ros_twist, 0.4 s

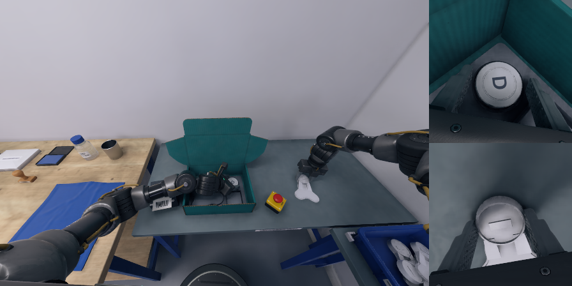R 570 -450 870, -1 0 -100, -15 -99 0, 57. L 526 -71 883, 48 -57 -67, -76 -65 0, 66. Base. Camera 133 3 1524, 72 3 -69, 4 -100 0

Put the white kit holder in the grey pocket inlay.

right_twist: {linear: {x: -0.025, y: 0.106, z: 0.149}, angular: {x: 0.00, y: -0.01, z: -0.59}}
right_gripper: {position: 0.045}
left_twist: {linear: {x: -0.019, y: 0.106, z: 0.147}, angular: {x: 0.00, y: -0.02, z: 0.02}}
left_gripper: {position: 0.066}
cmd_vel: {linear: {x: 0.000, y: 0.000}, angular: {z: 0.000}}
